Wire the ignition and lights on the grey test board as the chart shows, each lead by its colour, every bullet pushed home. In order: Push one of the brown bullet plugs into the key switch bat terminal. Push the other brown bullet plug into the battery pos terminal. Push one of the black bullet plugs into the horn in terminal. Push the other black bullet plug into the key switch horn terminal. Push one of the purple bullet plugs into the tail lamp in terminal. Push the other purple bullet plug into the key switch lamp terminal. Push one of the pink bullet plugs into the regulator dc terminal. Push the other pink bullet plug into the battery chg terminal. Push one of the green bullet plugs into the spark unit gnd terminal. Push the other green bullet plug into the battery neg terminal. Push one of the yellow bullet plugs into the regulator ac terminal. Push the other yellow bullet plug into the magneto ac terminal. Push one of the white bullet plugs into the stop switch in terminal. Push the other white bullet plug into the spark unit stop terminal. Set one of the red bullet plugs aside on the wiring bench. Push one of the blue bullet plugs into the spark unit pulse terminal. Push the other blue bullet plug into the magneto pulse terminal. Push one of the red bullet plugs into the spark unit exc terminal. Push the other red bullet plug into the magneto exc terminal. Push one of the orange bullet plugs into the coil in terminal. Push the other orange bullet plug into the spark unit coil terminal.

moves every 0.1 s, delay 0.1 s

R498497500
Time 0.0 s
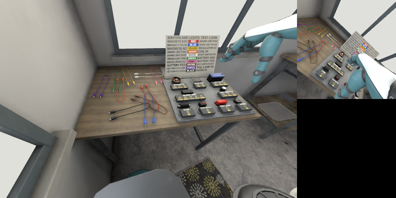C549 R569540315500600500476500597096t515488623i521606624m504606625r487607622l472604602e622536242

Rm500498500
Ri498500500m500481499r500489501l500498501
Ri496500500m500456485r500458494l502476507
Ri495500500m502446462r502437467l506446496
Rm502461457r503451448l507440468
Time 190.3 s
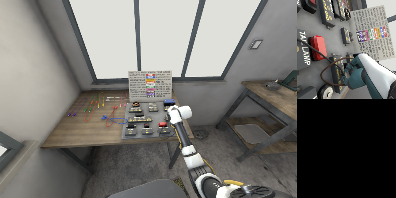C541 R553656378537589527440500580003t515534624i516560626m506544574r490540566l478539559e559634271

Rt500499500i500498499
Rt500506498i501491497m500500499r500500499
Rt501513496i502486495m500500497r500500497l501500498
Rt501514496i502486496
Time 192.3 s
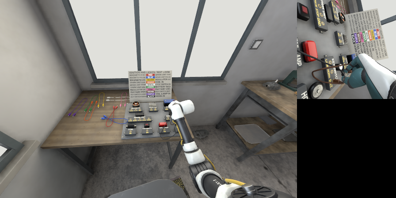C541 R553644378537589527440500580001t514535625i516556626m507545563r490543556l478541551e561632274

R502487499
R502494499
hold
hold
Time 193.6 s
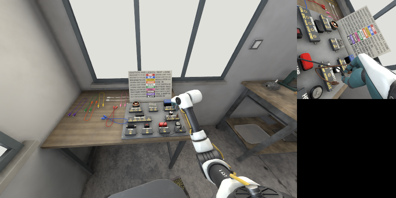C541 R553636378513599508445501583001t514535625i516556626m507545563r490543556l478541551e571623284

R504496500480507535500t503521492i504480491
R503497500481507535500t503523491i504477490
R502501499483506532500t504526490i505475489
R501507499486505527500t503524491i504477490
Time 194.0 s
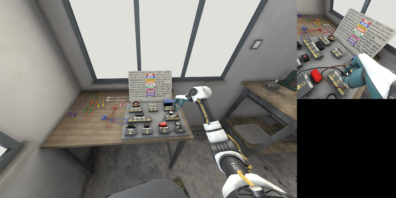C541 R552633378467593482453500588000t514535624i516556626m507545563r490543556l478541551e584612288

R501515499490504522500t503521492i503479491
R501522498493503516500t502513496i502486495
R501527498496502509500t503513496
R501530499t504513496
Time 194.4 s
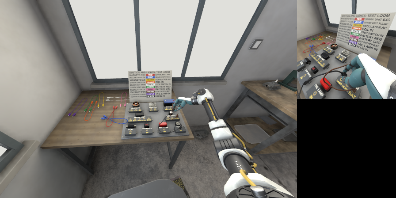C541 R551637377440574472458500591000t513536624i518556626m507545563r490543556l478541551e586610289

R501528499500500501500
R501524499
R501517499
R502512500
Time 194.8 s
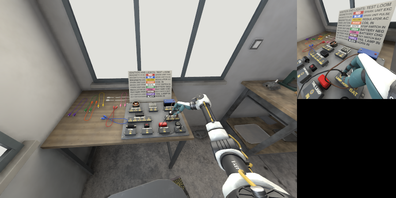C541 R551647377437572471458500591001t514535624i516557626m507545563r490543556l478541551e583612290

R502506500
hold
R501501499
hold
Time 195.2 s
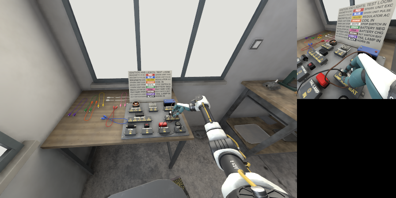C541 R551650377437572471458500591001t514535624i516557626m507545563r490543556l478541551e582612290

hold
R501503499t504512496i502487495
R501505499t503511497i501488496
R501507499t503510497i501489496
R501507499i501490497
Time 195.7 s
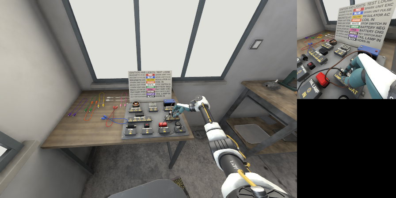C541 R551651377437572471458500591001t515535625i516557626m507545563r490543556l478541551e582612290

R501505499t502510498i502491497
R501504499t502509498m500500501r500500501l500500501
Rt501509498
Rt501509497i501491497
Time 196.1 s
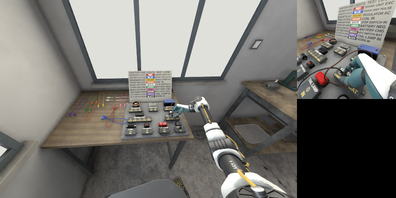C541 R550653377437572471458500591002t515534625i517557626m507545563r490543556l478541551e581612290

Rm500500501
Rr500500501
hold
Rl501500501
R501502499
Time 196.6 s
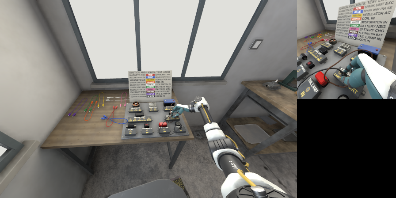C541 R550653377437572471458500591002t515534625i516557626m507545564r490543558l478541552e581612290

hold
R501503499
hold
hold
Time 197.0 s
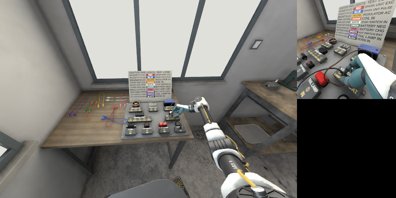C541 R550653377437572471458500591001t515534625i516557626m507545564r490543558l479541553e581613291

Rt501511497i502489496
Rt501512497i502488496r500500499l500500499
Rt501514496i502487495m500500499
hold
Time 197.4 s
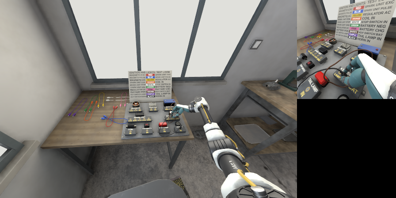C541 R550653377437572471458500591001t515535625i517556626m507545564r490543557l478541552e581613291

R503502500t502519494i503481493
R504503500t502522492i503479491r500501499
R505503501t502524491i502477490
R504504502m500500499l500500499
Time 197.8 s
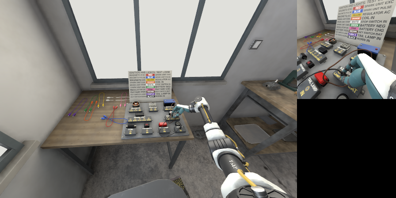C541 R551654377437572471458500591000t515535625i519556626m507545563r490543557l478541552e581612291

R504504502
R505505501
hold
hold
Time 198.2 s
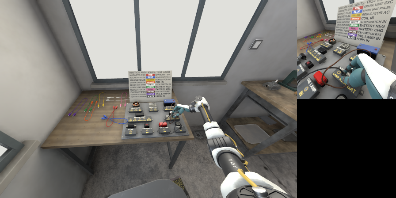C541 R552654378437572471458500591001t516535625i516556626m507545563r490543556l478541551e581611292

hold
R504505499t503528488i505474487
R505506498t503532486i506470485
Rt503532485i506469484
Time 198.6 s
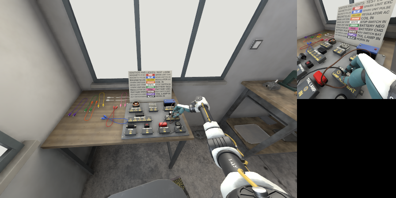C541 R552654378437572471458499591000t516535625i516556626m507545563r490543556l478541551e581611292

R505507498
Rt503532485
hold
hold
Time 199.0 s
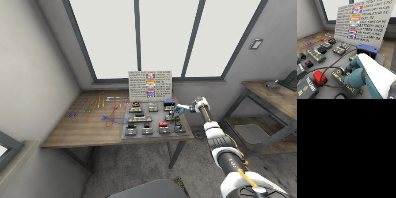C541 R552654378436572472458499591000t516536625i516556626m507545563r490543556l478541551e581611292

R504505499t502529487i505471485
R504504499t502527489i505473487
R504503499t502526489i504474488
R503502499t502525490i504475489
Rt502524490i504476489
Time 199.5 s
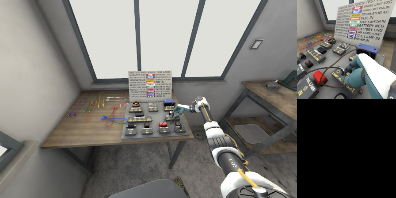C541 R553654378437572471458499591000t516536625i517556626m507545563r490543556l478541551e581611292

Rt502524491
Rt502523491i504476490
hold
hold
R502501500500500500500
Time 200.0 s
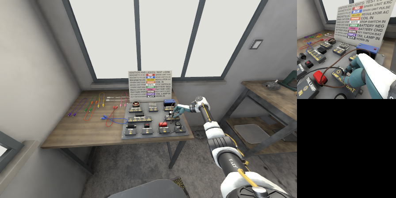C541 R552654378437572471458499591000t515535625i516556626m507545563r490543556l478541551e581611292

hold
hold
hold
R501501499
hold
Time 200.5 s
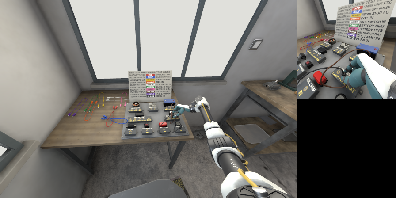C541 R552654378437572471458499591000t515535625i516556626m507545563r490543556l478541551e581611292

R502501500
hold
hold
R503501499t502521492i504479491m500500501r499499500l500500501
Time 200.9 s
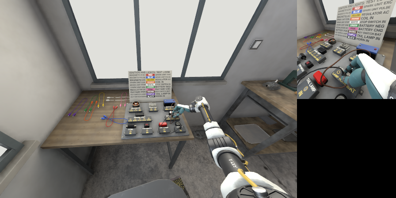C541 R552654378437572471458499591000t515535625i516556626m507545563r490543556l478541551e581611292

R504502499t501511496i502490495m500500502r499499502l501498502
R505503499t500499499i500503499m500499506r500499505l501498505
Rt500495500i499507500m500499506r500498505l501498507
Ri499507500m500499505r500499504
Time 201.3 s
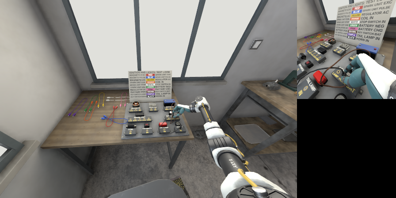C541 R552654378437572471458499591002t515534624i516557626m507545565r490542559l479540553e581611292

Rt499495500i499505500
Ri500502500m500500502r500500502l500500502
Rm500500502r500500502
Rt499499500i500499500m500500502r500500502
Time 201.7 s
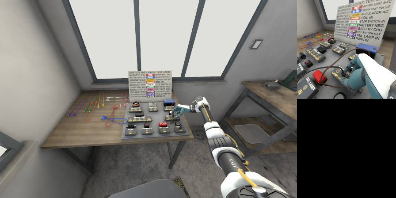C541 R553654378437572471458500591010t516529624i515564626m507544571r490541563l479539559e581611292

R501500500m499500502
R500497499t499500500r500499501
R499493499t499501500m500500502
R499489499r500499501
